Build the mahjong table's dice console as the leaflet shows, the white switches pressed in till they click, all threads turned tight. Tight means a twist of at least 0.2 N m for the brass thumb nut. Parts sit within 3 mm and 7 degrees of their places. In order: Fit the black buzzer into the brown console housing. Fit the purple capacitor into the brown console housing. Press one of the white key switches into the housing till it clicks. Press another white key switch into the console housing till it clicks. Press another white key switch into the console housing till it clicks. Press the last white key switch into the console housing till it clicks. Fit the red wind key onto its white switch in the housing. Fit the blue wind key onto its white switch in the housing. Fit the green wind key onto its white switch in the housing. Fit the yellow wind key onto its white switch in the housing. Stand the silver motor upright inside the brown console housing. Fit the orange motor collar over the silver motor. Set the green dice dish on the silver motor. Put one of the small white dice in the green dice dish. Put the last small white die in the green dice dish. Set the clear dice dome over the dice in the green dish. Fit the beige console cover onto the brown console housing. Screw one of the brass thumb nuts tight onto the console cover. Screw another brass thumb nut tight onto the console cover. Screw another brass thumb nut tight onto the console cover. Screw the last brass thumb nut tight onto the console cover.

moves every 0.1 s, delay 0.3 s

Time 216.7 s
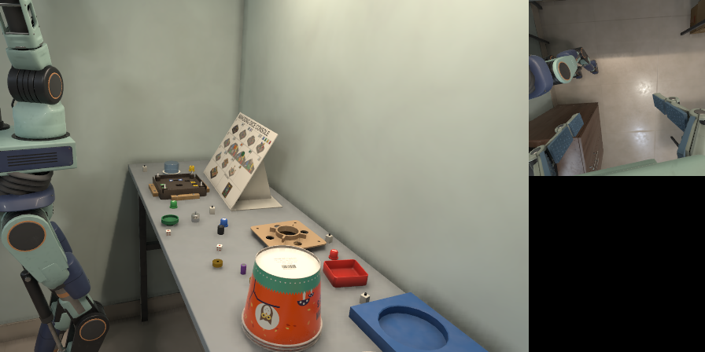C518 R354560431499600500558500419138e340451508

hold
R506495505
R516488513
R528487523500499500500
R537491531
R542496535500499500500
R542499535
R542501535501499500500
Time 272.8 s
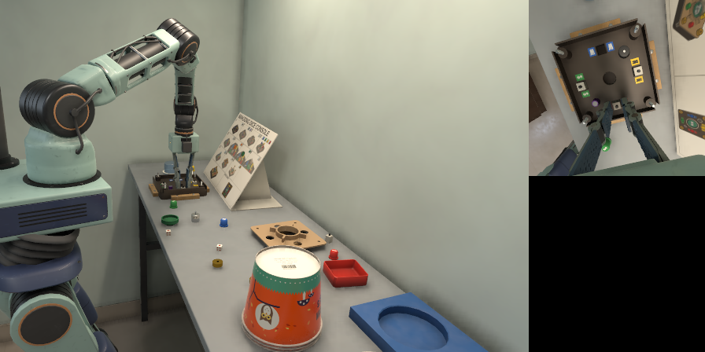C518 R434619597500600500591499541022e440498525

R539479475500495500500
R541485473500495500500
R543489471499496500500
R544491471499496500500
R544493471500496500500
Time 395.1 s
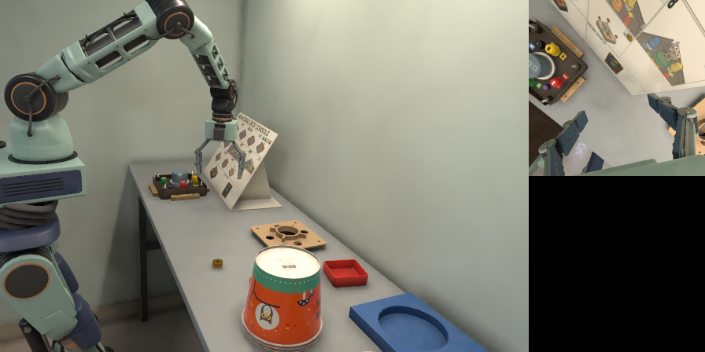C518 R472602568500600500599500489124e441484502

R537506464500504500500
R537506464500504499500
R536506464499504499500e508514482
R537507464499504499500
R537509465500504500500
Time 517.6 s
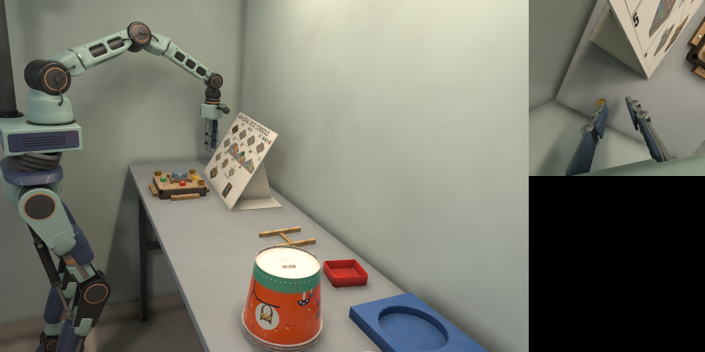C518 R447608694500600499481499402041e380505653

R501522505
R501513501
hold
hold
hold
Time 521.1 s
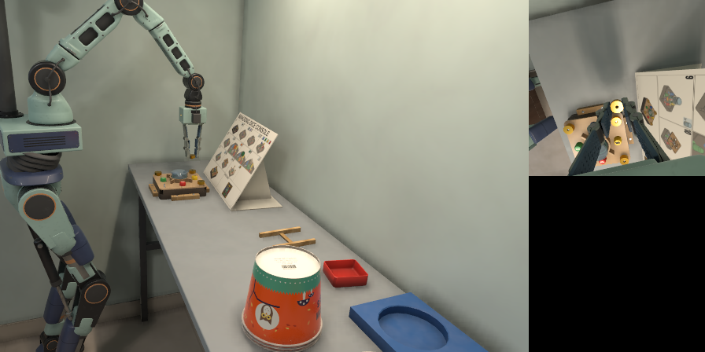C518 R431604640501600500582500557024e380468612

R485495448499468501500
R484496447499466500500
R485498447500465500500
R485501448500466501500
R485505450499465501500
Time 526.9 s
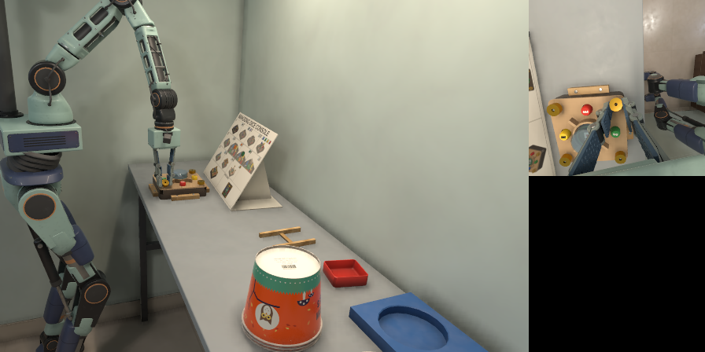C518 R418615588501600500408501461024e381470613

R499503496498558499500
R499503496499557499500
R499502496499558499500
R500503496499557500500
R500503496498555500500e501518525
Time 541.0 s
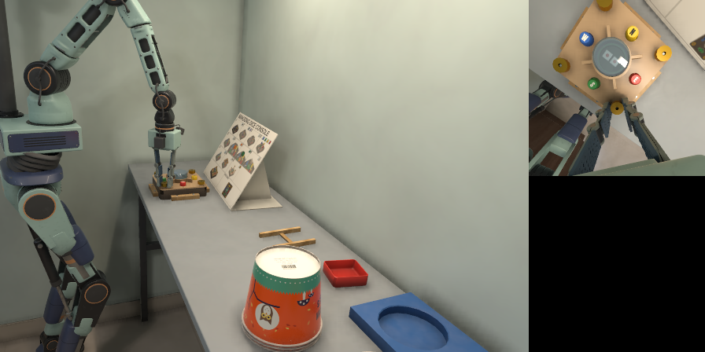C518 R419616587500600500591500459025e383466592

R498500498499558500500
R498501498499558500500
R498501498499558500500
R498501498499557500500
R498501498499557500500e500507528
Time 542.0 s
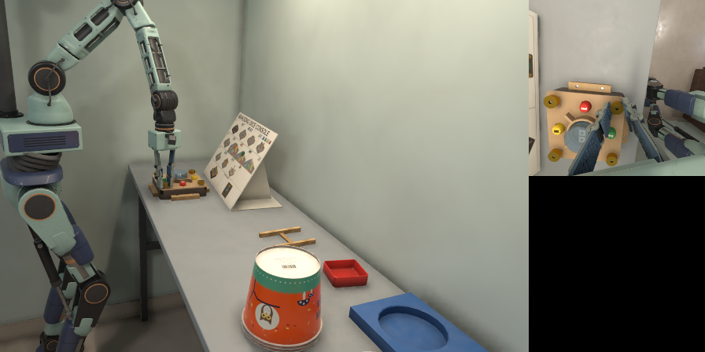C518 R419616587500600500416500446025e382471614

R499500499499547499500
R500500499499536499500
R500500499499527500500
R500500499499520500500
R500500499499516499500
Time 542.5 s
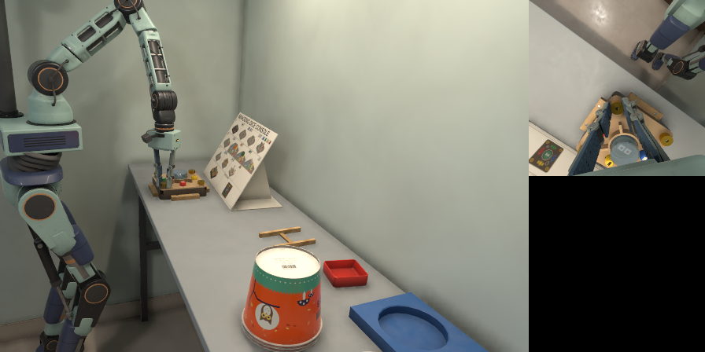C518 R418616587500600500408500540025e382476625

R500500499499515499500
R501500498499516499500
R501500498499516499500
R501500498499516499500
R501500498499516499500
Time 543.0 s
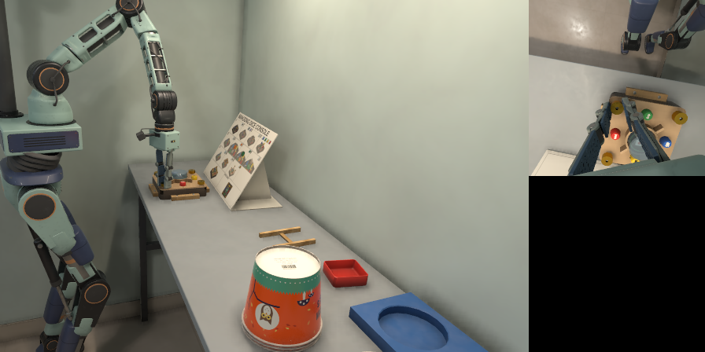C518 R418616587500600500428500570025e381478628

R501500498499516499500
R501500498499516499500
R501500498499516499500e499505509
R501500498499516499500
R501500498499516499500
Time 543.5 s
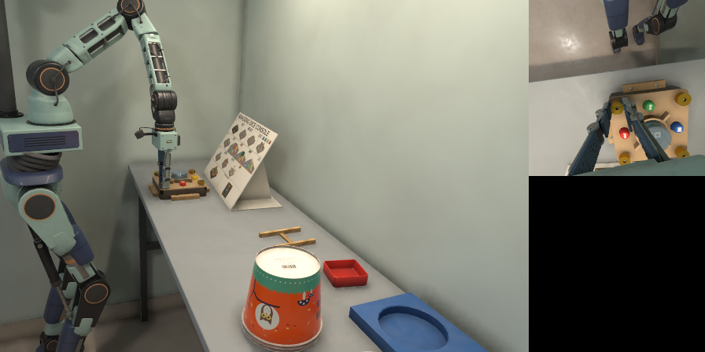C518 R418616587499600500455500589025e381480631

R501500498499516499500
R501500497499516499500
R501500497499516499500
R501500497499516500500
R501500497499516500500
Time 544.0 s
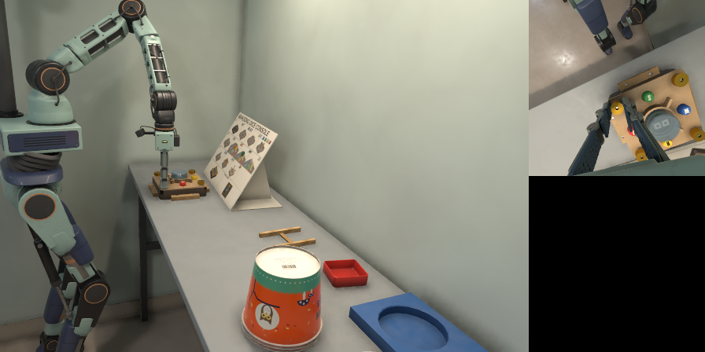C518 R418616588500600500484500599025e381482634

R501500497499516499500
R501500497499515499500
R501500497499509500500
R501500497499503500500
hold
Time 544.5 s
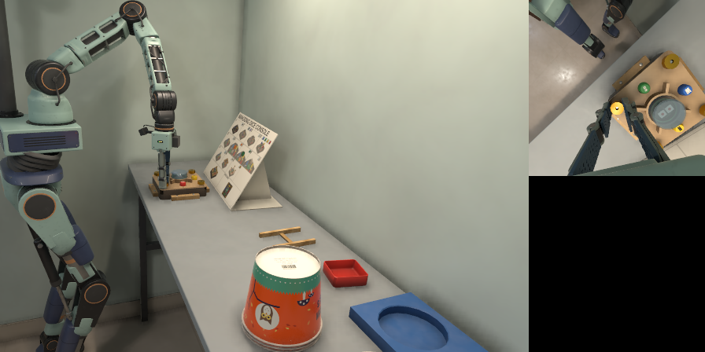C518 R418616588500600500511500599025e381484636

hold
R500500500500500500500
hold
hold
hold
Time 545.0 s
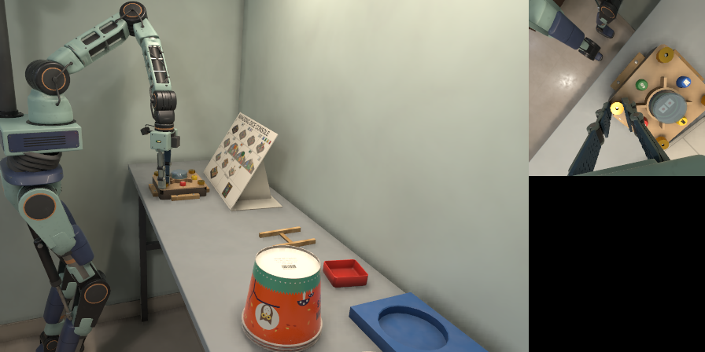C518 R418616588500600500518500598025e381484637

R500500499500499500510
hold
R500500500
hold
R500500500499493500500
R501500498499477500500
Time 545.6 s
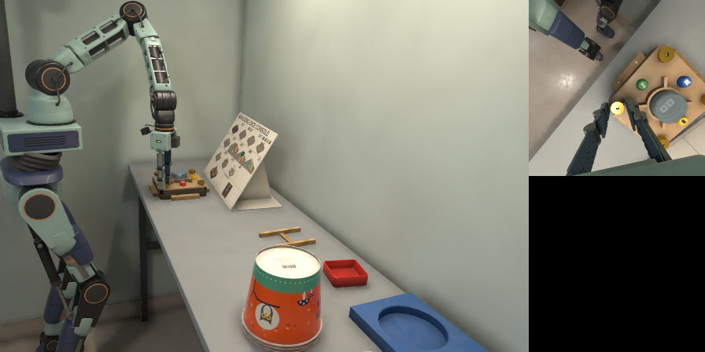C518 R418616587500600500517500599036e381484637

R501500498499464500500
R500500498500459500500
R499500500500458501500
R500500500500458501500e501493489
R501500500500459501500
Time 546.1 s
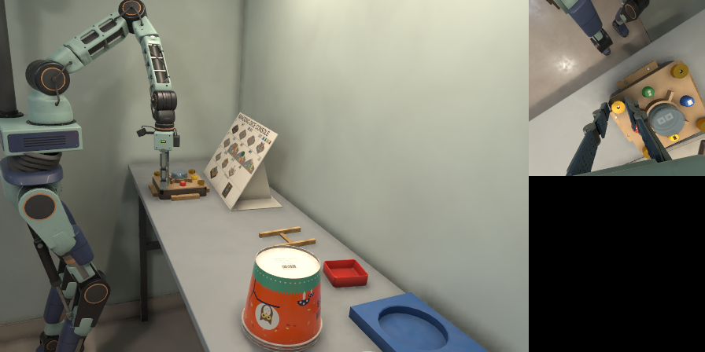C518 R418616587500600499472501596036e381480633

R500500500500462501500
R500500500500468500500
R500500500500477500500
R500500500500485500479
hold
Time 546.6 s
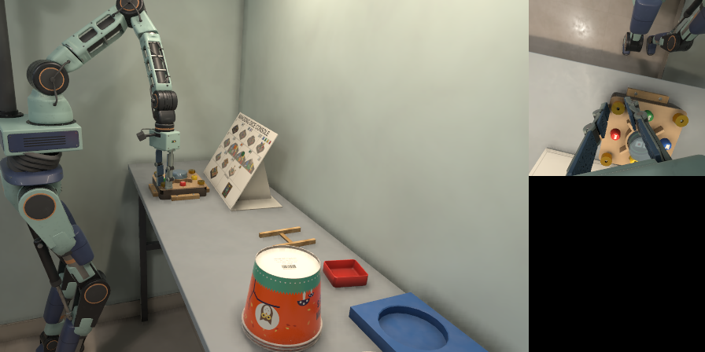C518 R418616587500600499413501550036e382476626

hold
R500500500500500500500
hold
hold
hold
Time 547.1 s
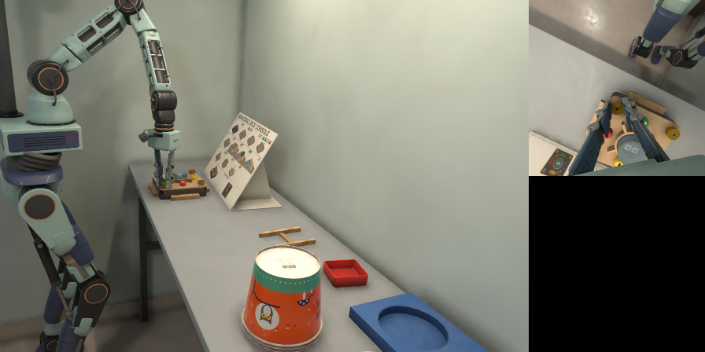C518 R418616587500600499409501542024e382475624

hold
R501500499500508500500
R501500499500515500500
R501500499500517500500
R501500499500517500500
R501499499500518499500
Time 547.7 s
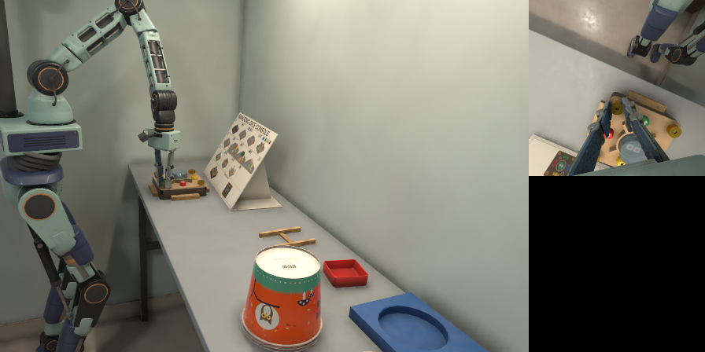C518 R418616587500600499414500551024e382476625

R501499499500519499500
R501499499500518499500
R501499499500518499500
R501499499500518499500
R501499498499518499500e499506509
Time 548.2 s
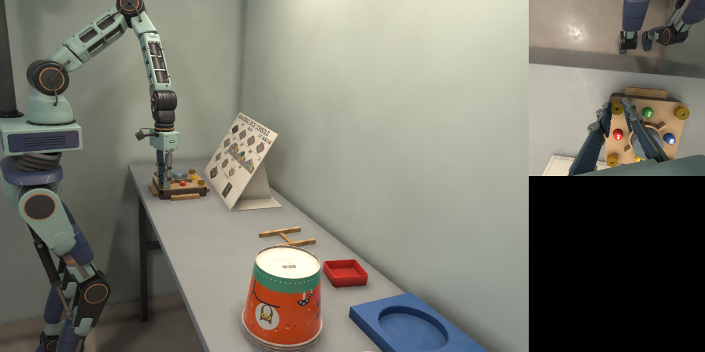C518 R418616587500600499437500578024e382478629

R502499498499518499500
R502499498499518499500
R502499498499518499500
R502499498499518499500
R502499498499518499500
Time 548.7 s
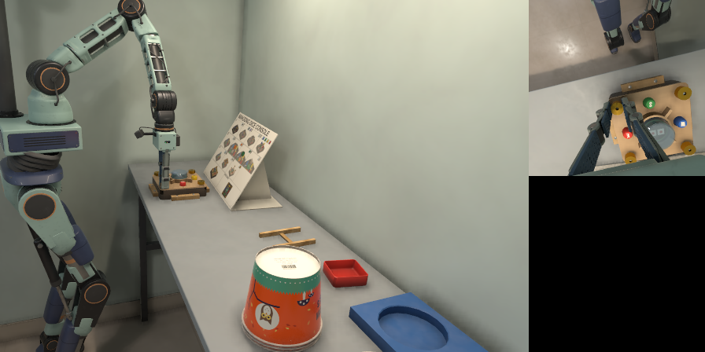C518 R418616587499600500462500593024e381480632

R502499498499517499500
R502499497499511499500
hold
hold
R500500500500500500500
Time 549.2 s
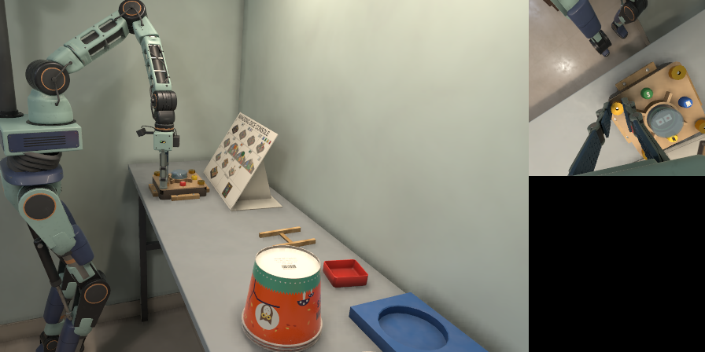C518 R418617588499600500490500599024e381482634

hold
hold
hold
R500500499500500500512
hold
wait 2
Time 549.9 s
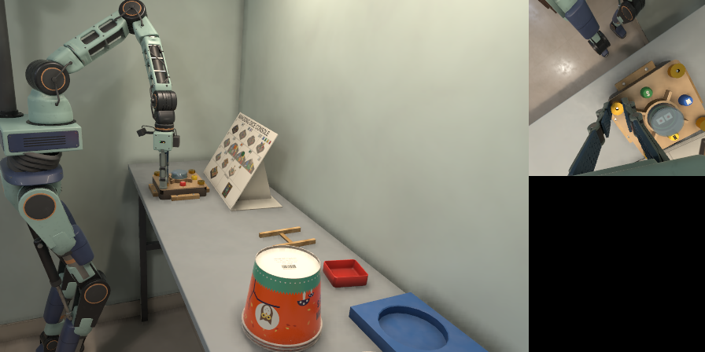C518 R418617588499600500490500600025e381482634

R500500501500499500500
R501500500499486499500
R501499498499470499500
R501499498500461500500
R501500499500458501500
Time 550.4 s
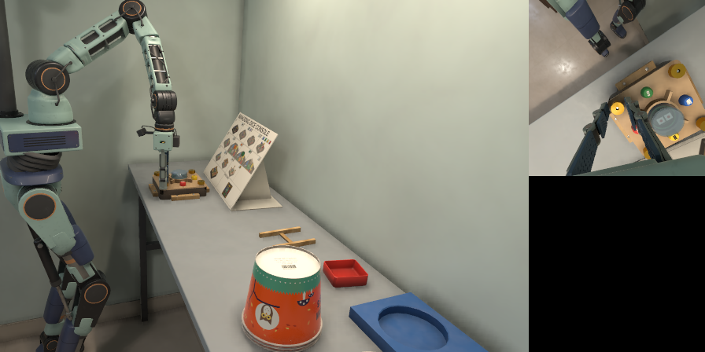C518 R418617587500600499482501598036e381481634

R501500500500458501500
R499500501500459501500
R500500500500461501500
R500500500500465500500
R500500500500472500500e500495492
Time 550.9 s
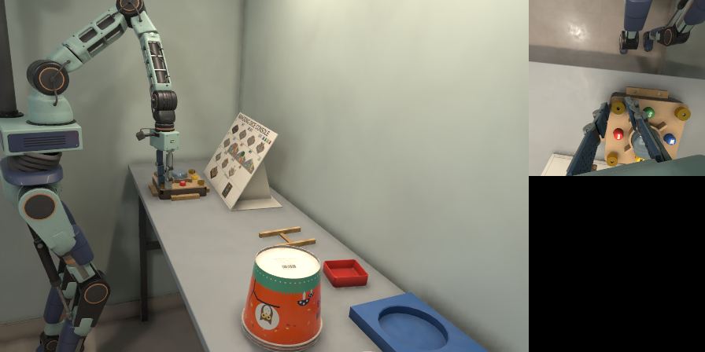C518 R418616587500600499419501559036e382476626

R499500500500480500479
R500500500500490501500
R500500500500497500500
hold
hold
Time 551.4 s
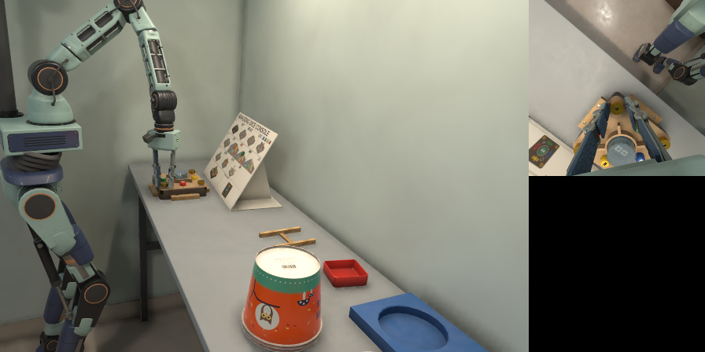C518 R418616587500600499401500517028e382474622

hold
hold
hold
R500500500500507500500
R500500500500515500500
R500500500500517500500
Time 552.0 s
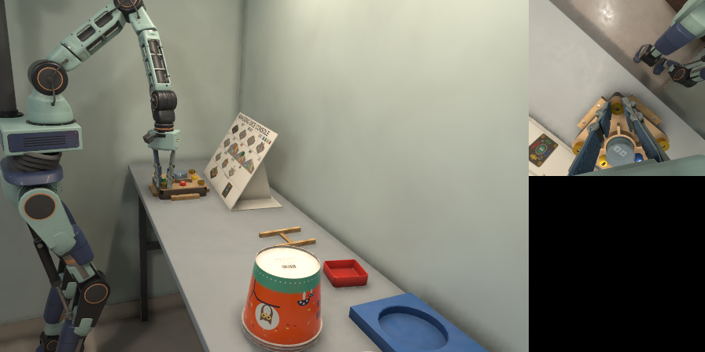C518 R418616587500600499401501517025e382474622

R500500500500517500500
R501500500500518500500
R501500500500518500500
R501500500500517499500
R501500500500517499500
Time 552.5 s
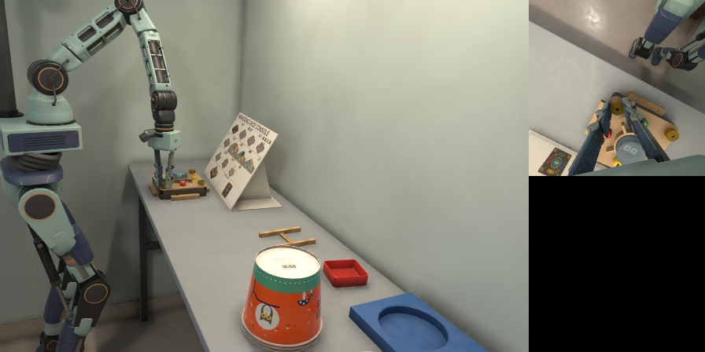C518 R418616587500600499411500546025e382476625

R501500500500517499500
R501500499500517499500
R501500499500518499500
R502500499500518500500
R502500499500517500500
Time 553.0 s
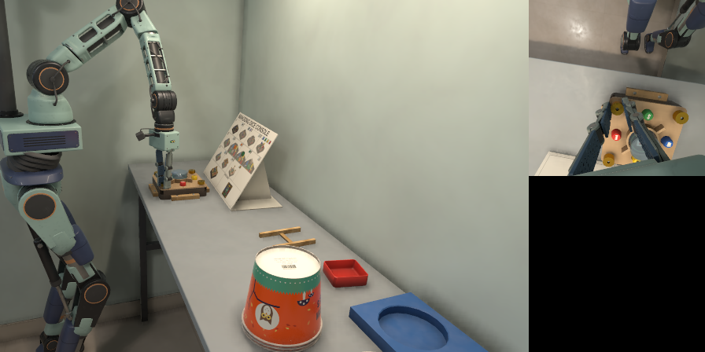C518 R418616587500600499432500574025e382477628

R502500499500517499500
R502499499499518499500
R502499498499516499500
R502499498499510499500
hold
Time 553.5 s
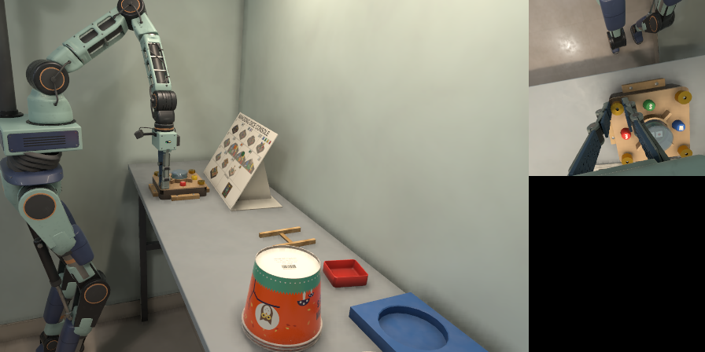C518 R418616587499600500460500592025e381480631

hold
R500500500500500500500
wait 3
R500500500500500500511
hold
hold
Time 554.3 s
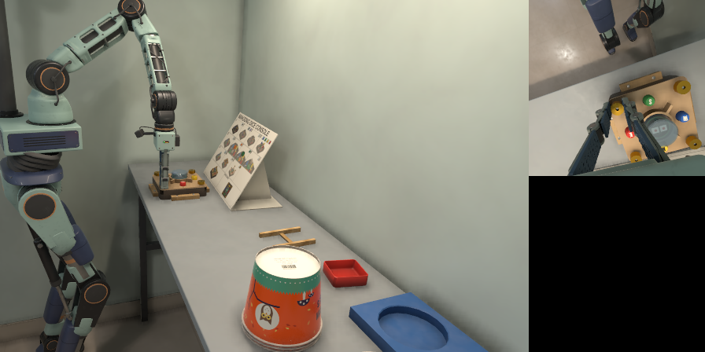C518 R418616587499600500465500594025e381480632

hold
R500500500500498500500
R501500499499486500500
R502500498499470500500
R501499499500461500500
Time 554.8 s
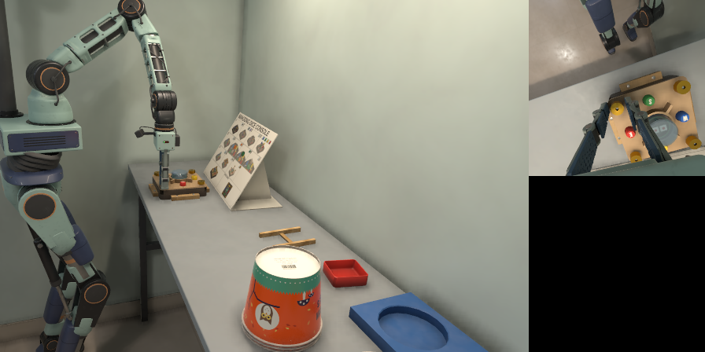C518 R418616587499600500464500593036e381480632

R500499500501458500500
R500500500500457501500
R500500500500459501500
R500500500500461501500
R500500499500465500500
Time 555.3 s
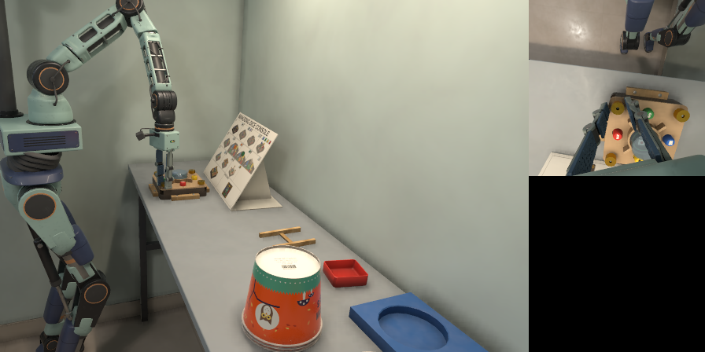C518 R418616587500600499418501557036e382475624

R500500500500472500500e500496491
R500500500500480500479
R500500501500489500500
hold
hold
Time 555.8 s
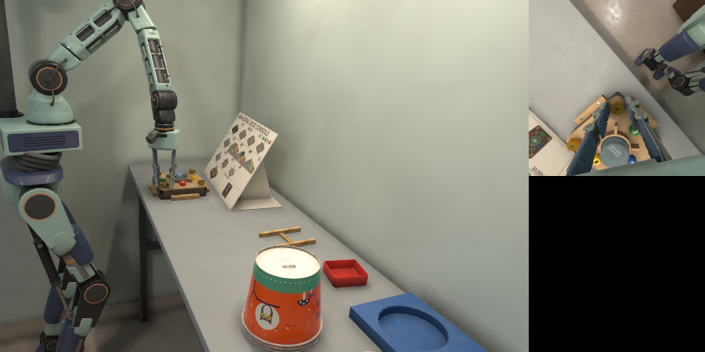C518 R418616587500600499400500497036e382472618

hold
hold
hold
hold
R499500500500507500500
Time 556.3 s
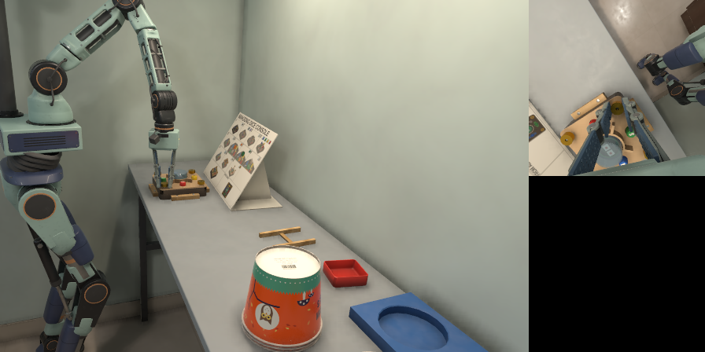C518 R418616587501600499400501491025e382472618

R499500500500515500500
R500500500500518500500
R500500500500517500500
R500500500500517500500
R500500500500517500500
R500500500500517500500
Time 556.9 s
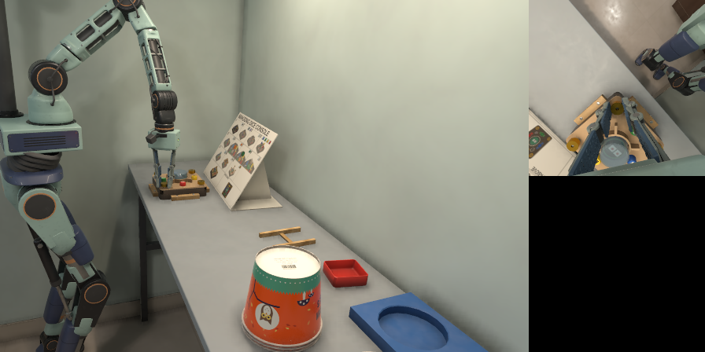C518 R418616587500600499401500514025e382473621

R500500500500518500500
R501500500500518499500
R501500500500517499500
R501500499500517499500
R501500499500517499500
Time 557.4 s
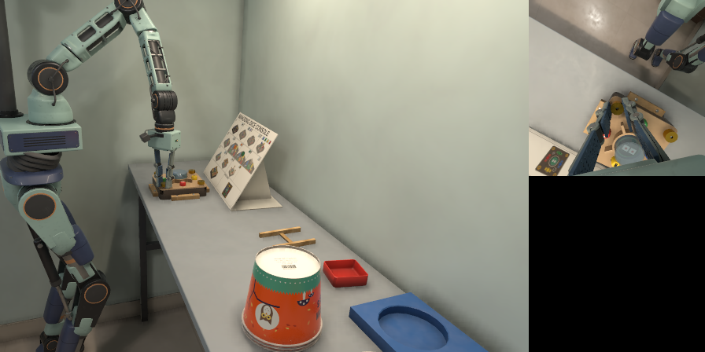C518 R418616587500600499410500543025e382475624

R501500499500517499500
R501500499500518499500
R501500499500518499500
R501500499499516499500
R501500499499510500500
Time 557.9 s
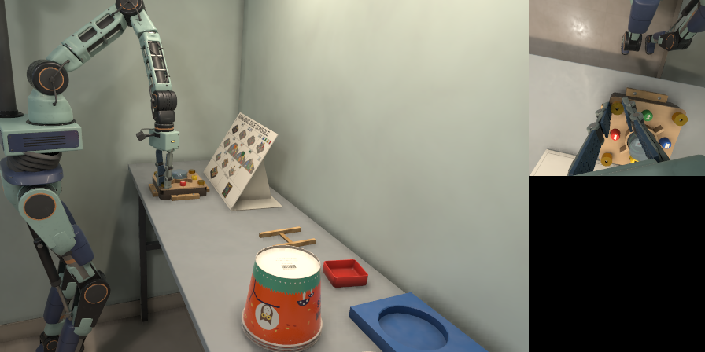C518 R418616587500600500428500569025e382477627

hold
hold
R502500499500500499511
hold
hold
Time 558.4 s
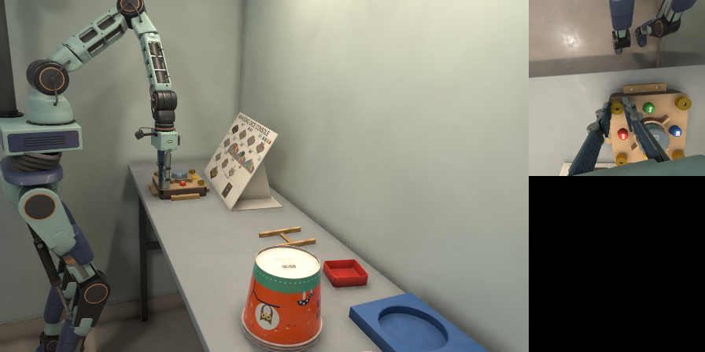C518 R418616587499600499442500582025e382478629

R499500500
R499500500499497500500
R500500500500482500500e500498498
R500500500500466501500
R500500500500460501500
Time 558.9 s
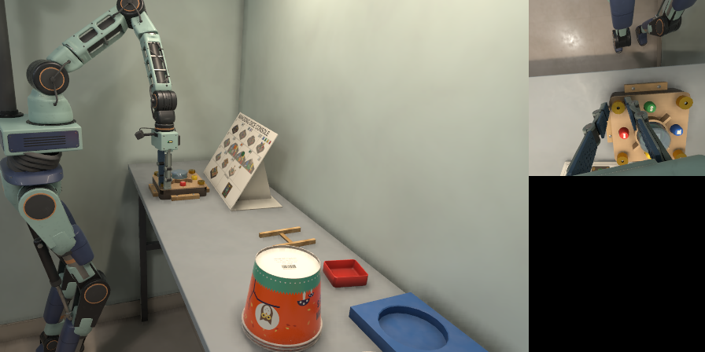C518 R418616587500600499442501582036e382478629

R500500500500459501500
R500500500500458500500
R500500500500458500500
R499500500500462501500
R500499500500466501500
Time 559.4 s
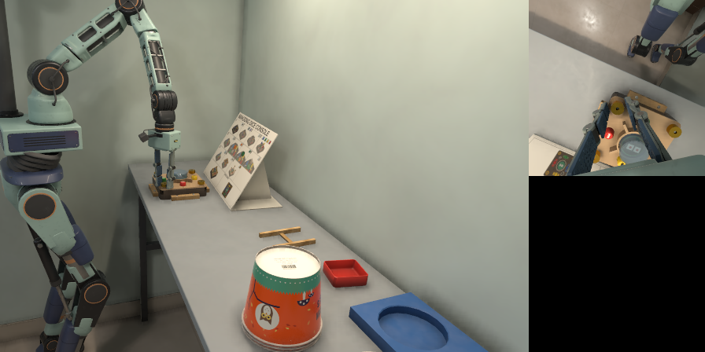C518 R418616587500600499405500530036e382474622

R500500500500474500500
R500500500500482500479
R500500500500491501500
hold
R499500500500500500500
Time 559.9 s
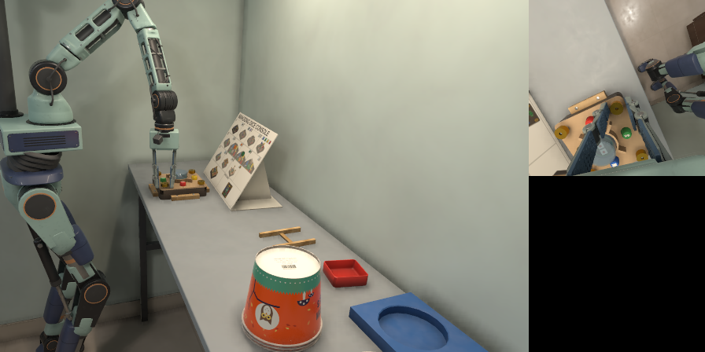C518 R418616587501600499405500470036e382471615

hold
hold
hold
hold
R499500500500507500500
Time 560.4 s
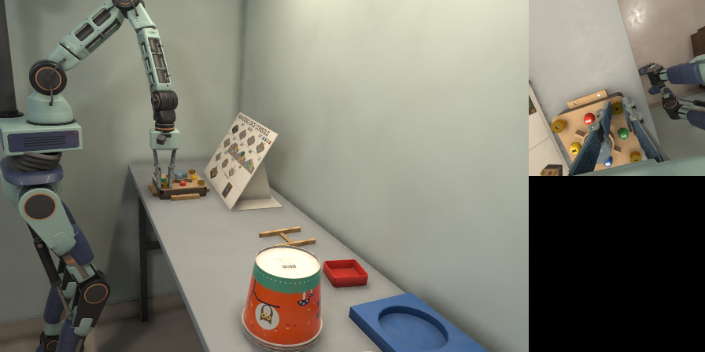C518 R418616587500600499406500465024e382471615

R499500500500515500500
R499500500500518500500
R499500500500518500500
R499500500500517500500
R499500499500517500500
R499500499500518499500
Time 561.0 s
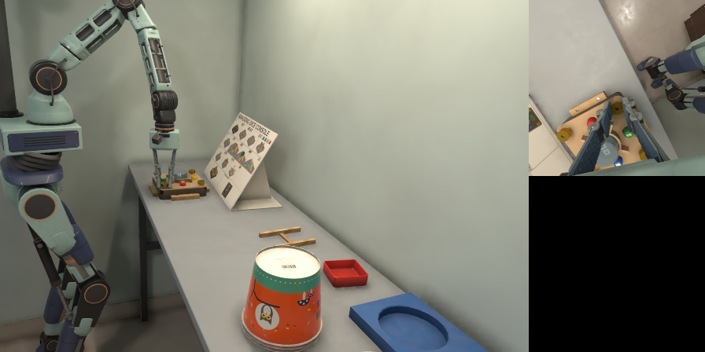C518 R418616587500600499401500488024e382472618

R500500499500518499500
R500500499500517500500
R500500499500518500500
R500500499500518499500
R500500499500517499500
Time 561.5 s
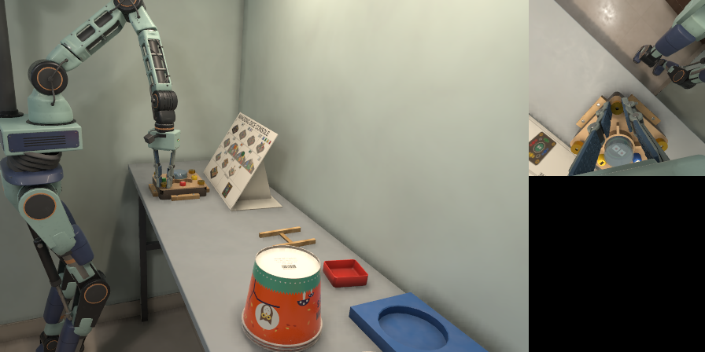C518 R418616587500600499402500520024e382474621

R500500499499517499500
R500500499499518500500
R501500499499518500500
R501500499499516499500
R501500499500510499500
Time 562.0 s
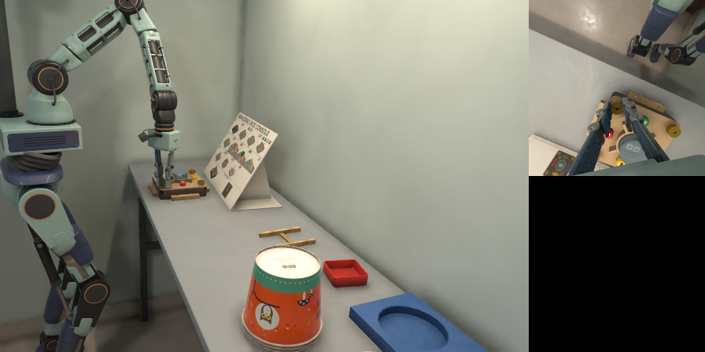C518 R418616587500600499414500551024e382476625

hold
hold
R501500499499507500500e499504507
R501500499499514499500
R501500499499517499500
